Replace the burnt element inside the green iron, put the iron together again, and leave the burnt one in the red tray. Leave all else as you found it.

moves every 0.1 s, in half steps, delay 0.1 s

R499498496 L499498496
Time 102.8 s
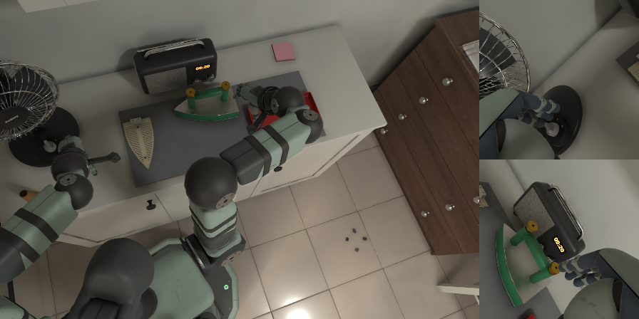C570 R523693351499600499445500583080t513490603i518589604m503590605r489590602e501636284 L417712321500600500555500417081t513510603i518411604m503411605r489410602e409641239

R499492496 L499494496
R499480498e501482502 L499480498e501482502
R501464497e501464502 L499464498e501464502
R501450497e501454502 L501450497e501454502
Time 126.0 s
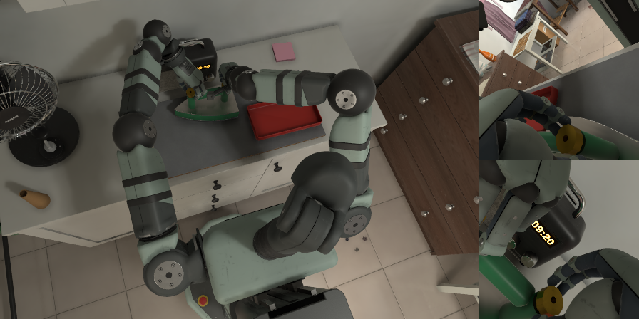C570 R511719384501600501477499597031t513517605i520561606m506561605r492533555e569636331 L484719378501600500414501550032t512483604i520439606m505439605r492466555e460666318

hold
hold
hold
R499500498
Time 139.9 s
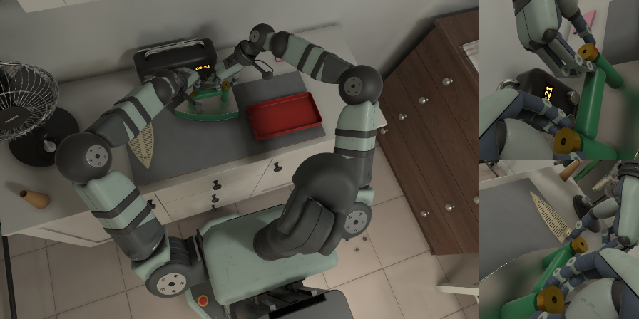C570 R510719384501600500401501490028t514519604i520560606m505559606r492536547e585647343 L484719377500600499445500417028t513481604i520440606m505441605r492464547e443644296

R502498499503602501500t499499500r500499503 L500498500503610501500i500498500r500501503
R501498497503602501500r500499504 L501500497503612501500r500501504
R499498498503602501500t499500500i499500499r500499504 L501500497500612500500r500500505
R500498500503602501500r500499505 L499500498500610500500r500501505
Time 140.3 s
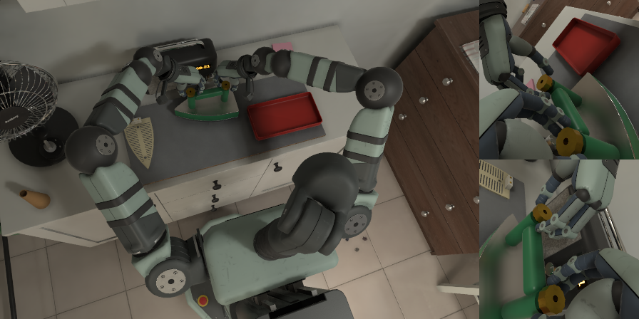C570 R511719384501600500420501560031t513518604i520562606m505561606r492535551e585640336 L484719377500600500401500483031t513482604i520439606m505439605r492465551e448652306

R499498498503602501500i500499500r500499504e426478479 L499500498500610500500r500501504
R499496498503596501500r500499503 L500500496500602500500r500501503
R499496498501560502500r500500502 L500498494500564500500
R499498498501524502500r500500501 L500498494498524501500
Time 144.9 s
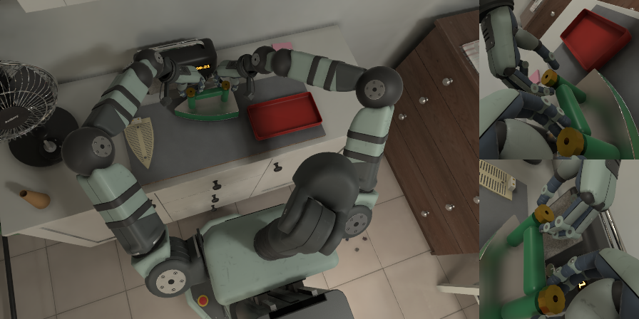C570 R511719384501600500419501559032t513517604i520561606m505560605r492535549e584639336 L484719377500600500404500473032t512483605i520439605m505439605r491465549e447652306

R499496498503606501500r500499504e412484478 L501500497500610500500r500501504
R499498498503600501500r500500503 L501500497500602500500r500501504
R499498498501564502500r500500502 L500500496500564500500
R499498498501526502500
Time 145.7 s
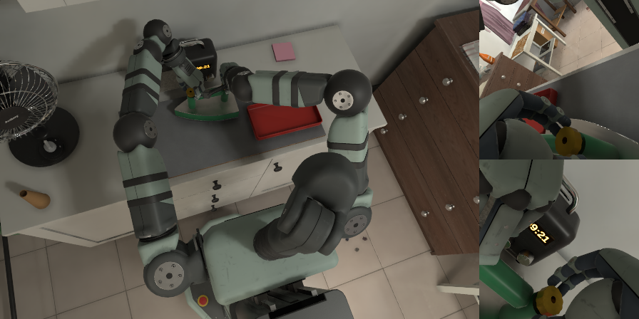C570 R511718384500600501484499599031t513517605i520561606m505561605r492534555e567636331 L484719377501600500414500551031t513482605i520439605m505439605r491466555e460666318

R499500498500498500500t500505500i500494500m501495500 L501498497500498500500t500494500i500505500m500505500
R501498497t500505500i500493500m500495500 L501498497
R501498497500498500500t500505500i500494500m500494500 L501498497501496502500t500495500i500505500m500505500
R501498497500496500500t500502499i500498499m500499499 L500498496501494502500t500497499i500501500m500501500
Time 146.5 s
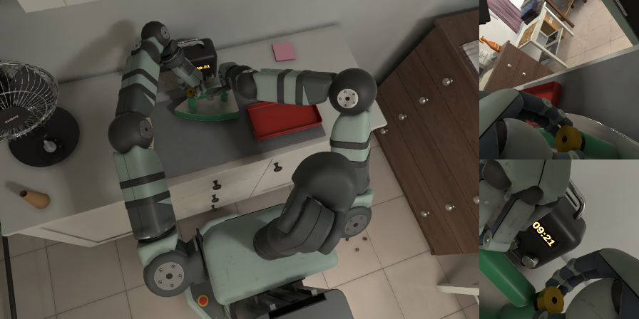C570 R510719384501600500459500591021t513522604i520555605m505555605r492534553e577637334 L483719377500600500404500528020t512477604i520443605m505444605r491466553e454658312

R501498497498394501500t500512497i499493498r500500498 L503496497500400500500r500500498e441454441
R501498497500392500500t500509498i499494499m500496499r500500498 L503496497500400500500r500500498
R499500498499392498500r500500498 L501496497500398500500t503485496r500500498
R499498498499390498500r500500498 L501496497500398500500
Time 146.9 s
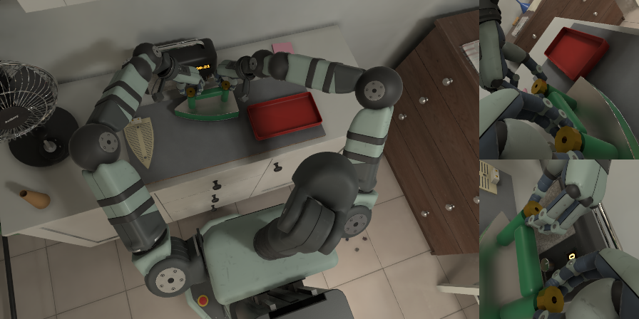C570 R510718384501600500407501536021t513522604i520555606m506555605r492534551e588643339 L483719377500600499410499456020t511477604i520445605m505445605r491466551e443649300

R500498496498392501500t500510497r500500498 L501496497502400499500t504485496r500499498
R500498496498392501500t500512497i500493498m499496498r500501498 L501496497502398499500
R500498496499392498500t500514497m499495498 L502496499500398500500
R500498496499392498500t500514496i499492497r500501499 L502498499500400500500t504486496r500499498
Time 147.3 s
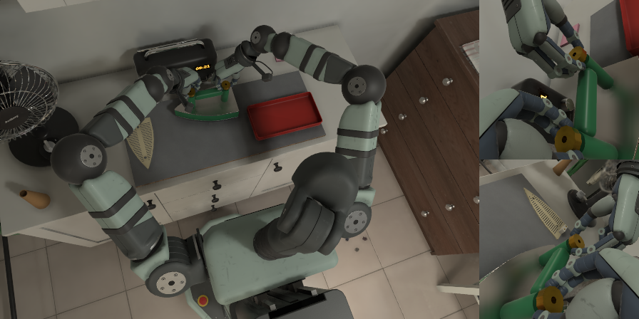C570 R510718384501600501409501459020t513522604i520555606m505555605r492534549e577652345 L483719377500600500464500407020t512476604i521444605m505445605r491465549e446642296

R500498496497398499500r500501499 L502498499500404500500e573482528
R501498497499436498500 L502498499500438500500
R500498496500476500500i499492498r500501499
hold
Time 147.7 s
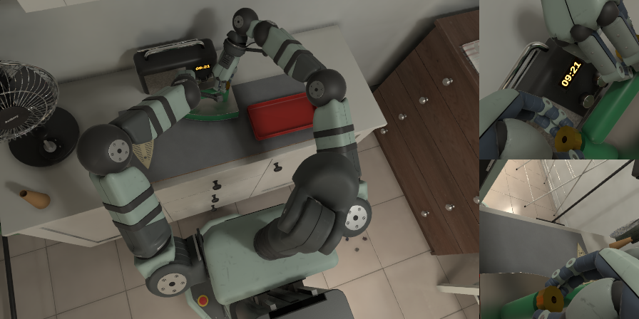C570 R510719384501600501447501415020t513522604i520556605m505555605r492535547e566661348 L483719377500600500518500402020t512477604i521444605m505445605r491464547e456639299

Rt500511497i499493498 L502498499500500500500
Rt499509498i499494499m501497499
R501498497500502500500t499507498i499496499m500498499 Lt502489497i499505498m500504498
R501498497500506500500t500503500i500499500m500499500 L502498499500506500500t501496499i500502499m500501499
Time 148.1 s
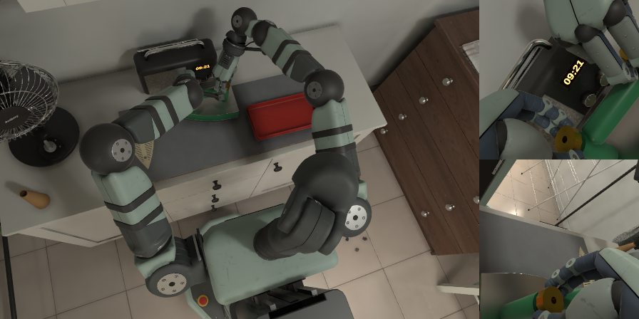C570 R510718384500600500447501415021t513521604i520555606m505555605r492536547e566661348 L483719377500600500518500402020t512477604i521444605m505445605r491464547e456639299

R501498497500518500500t500501500i500501500m499500500 L502498499500518500500t500501500i500499500m500499500
R501498497502554499500t501500500m500501500 L501498497500550500500
R501498497502588499500t500500499i500501500 L501498497500580500500i500499500m500499500
R501498497501606502500t500499500i500501500m500501500 L501498497500598500500t500500499i500498500m500499500
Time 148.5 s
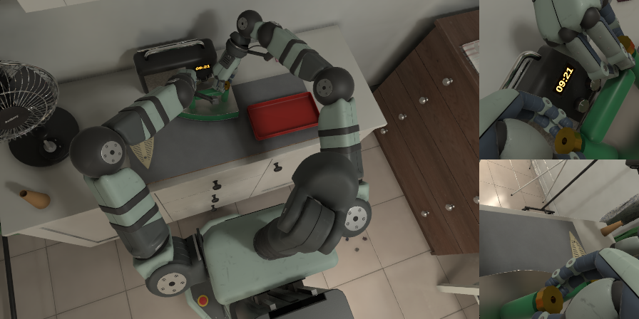C570 R510718384501600500420501440023t513520604i520557606m505556605r492536547e574654346 L484719377500600500485500401024t513479605i521443605m505443605r491464547e448641296

R501498497501610502500t500497500i500503500m500503500e577456477 L501496497502602499500t500502500i500497500m500497500
R502500499503612501500t501496500m500504500 L499498498502602499500t500504500i500497500m500496500
R502500499503610501500t500498500i500503500r500500501 L499498498502600499500t500504500
R502498499503610501500i500502500m500502500r500499504 L500500500503602501500t500502500r500501502
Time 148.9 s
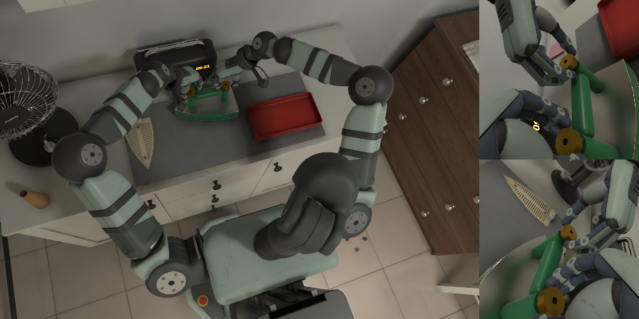C570 R510719384501600500401501517030t513517604i520559606m505559605r492536547e588644340 L484718377500600500422500437030t513482604i521440605m505440605r491464547e442647298

R502498499503610501500t500501500r500498505e484470476 L499500498501602502500i500499500r500501504
R499498498503610501500t500501500m500501500r500498506 L501500497500600500500i499499500r500502505
R499498498503610501500 L501500497500600500500r500501505
R499496498503610501500r500500503 L499502496500602500500r500501504
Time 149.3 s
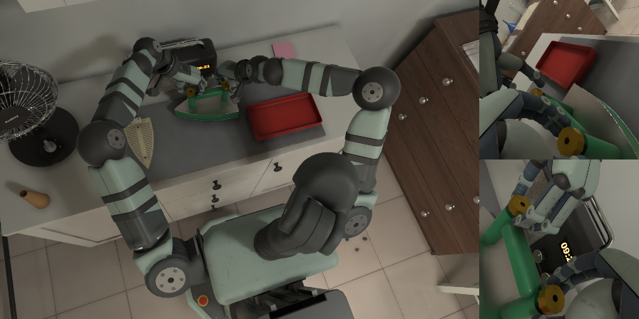C570 R511719384501600500444500583031t513517604i520561606m505561605r492534553e580638335 L484718378500600501400500507031t512483604i520439605m505439605r491466552e451656310

R499496498503604501500r500500502 L500500496500594500500r500500503
R499496498503566501500 L500498496498558501500
R499498498 L500498496498522501500
R502498499500504500500
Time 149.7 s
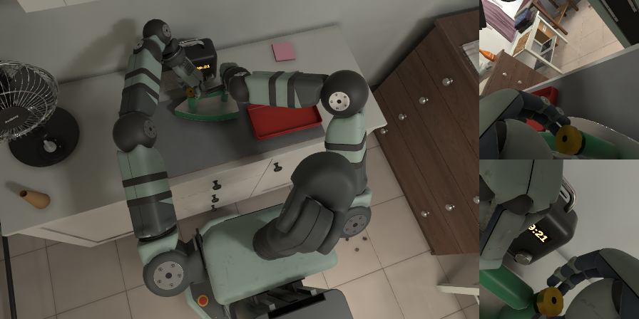C570 R510718384500600501490499599031t513518604i520561606m505561605r492534555e565636330 L483719377500600500414500551032t512483604i520439605m505439605r491466555e461666318

hold
R501500497t500501500i500497500m500499500 Lt500498500i500501500m500501500
Rt500505500i500494500m500495500 Lt500495500i500504500m500504500
Ri500494500 L500498496500498500500t500495500
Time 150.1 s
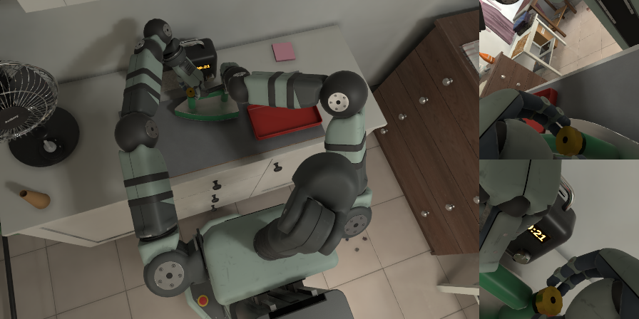C570 R510718384501600501490499599027t513519604i520558606m505559605r492534555e565636330 L484718377500600500414500550029t513481604i520440605m505440605r491466555e461666318

R501498497500498500500i500495499m500495500 Lt500495500i500504500m500504500
Rt499500500i499498499m501500500 L500498496500498500500t500496500i500504500m500504500
R501498497500496500500t500504499i499496499m500499499r500500499 L501498497500494500500t500501500i500504500m500504500
R501500497500486500500t500509498i499494499m500497499r500500498 L501498497503486501500t500496499i500501500m500501500
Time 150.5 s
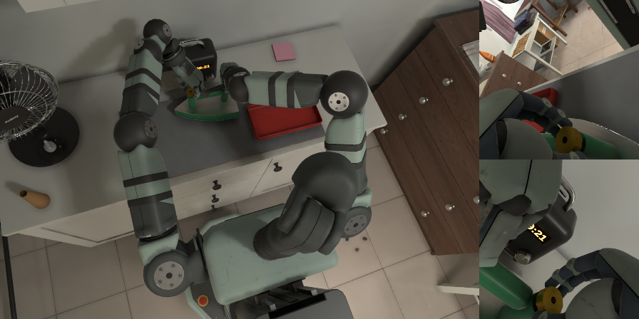C570 R510718384501600501488500599023t513521604i520556605m505557605r492534555e566636331 L484718377500600499413501548023t512479605i520444605m505444605r491466555e460666318

R502500499499450498500t501512497i499492498m500495498r500500497 L500498496501452502500t501490497i499503499m500503498r500500499
R502500499497412499500e590512530 L500498496500414500500t502484496i499505499m500505498r500500497
R503500497497394499500t501513497i499492498m500495499r500500498 L501498497500396500500t502486496i499506498
R503500497498390501500m500495499r500500498 L503496497500394500500t503486497i499507498m500506498e438452438
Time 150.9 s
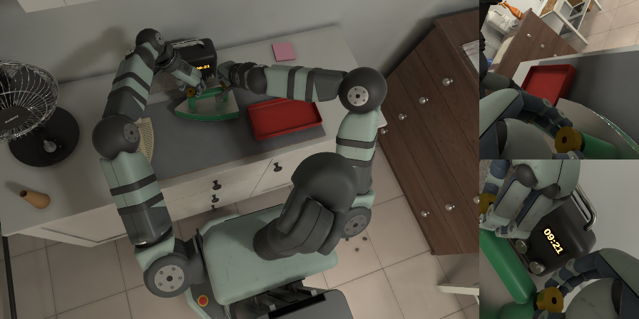C570 R510718384501600500439501579020t513522604i520555605m505555604r492534552e581638335 L483719377500600500400500498020t512477604i520444605m505444605r491466553e450654308

R501500497498388501500r500500498 L503496497500392500500m500507498r500500498
R499500498498388501500i499491498m500494498r500500498 L501496497502392499500t503486496r500500498
R501500497500388500500 L501496497502392499500r500500498
R501500497500388500500t500513496m500495498r500500498 L501498497500394500500
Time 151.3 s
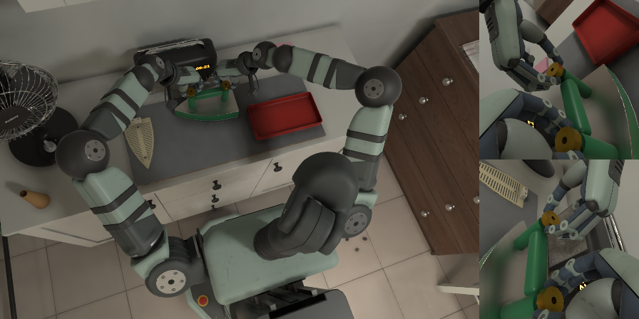C570 R510718384501600500401501510019t513522604i521554606m505555605r492534550e587645341 L483719377500600500432500427020t512477604i520444605m505445605r491466550e442646297

R501500497499388498500 L501498497500394500500r500499498
R501498497499390498500 L501498497500392500500e553472510
R499498498499390498500r500501499 L501498497500392500500
R500498496497396499500 L502498499500400500500m500507497r500499498
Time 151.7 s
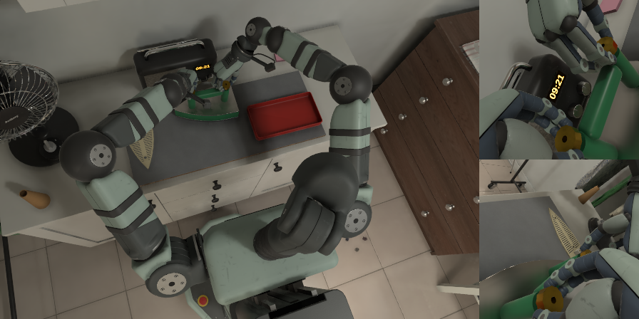C570 R510718384501600501424501434019t514523604i521555606m505555605r492534548e573655347 L483718377500600500503500400020t512476604i520443605m505444605r491465549e451640297

R500498496500434500500 L502498499500436500500
R500498496500476500500
R500498496t500512497i498492497r500501499 L501498497500496500500
Rt500510498i498493498m500496499
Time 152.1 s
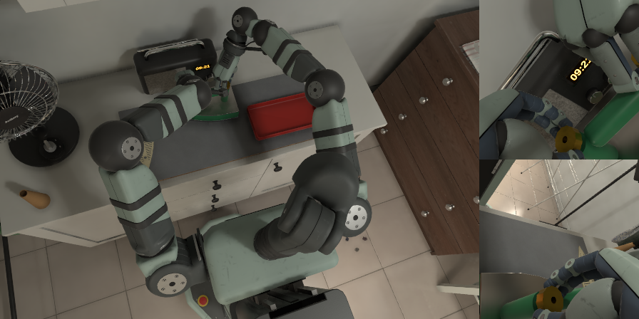C570 R511718384500600500447501415019t513522604i521554606m505555605r492535548e566661348 L483718377500600500531500405020t512477604i520444605m505445605r491464547e460639300

Rt500509498i498494498m500497499
Rr500501499
hold
R500496496
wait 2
R501498497500504500500t500508498i500495499m500498499 L499498498500506500500t502490498i499505499m500505499
